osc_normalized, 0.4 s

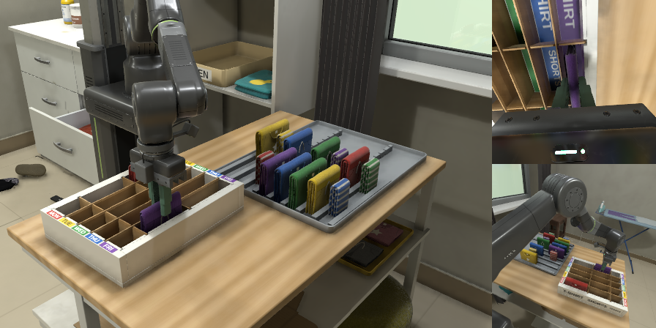R 616 -409 96, 0 0 -100, 100 6 0, 15. Base. Camera 1324 -944 638, -59 66 -45, 74 67 1

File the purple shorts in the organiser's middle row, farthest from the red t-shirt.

[-0.006, 0.000, -0.025, -0.001, -0.004, 0.000, 0.44, 0.000, 0.000, 0.000]
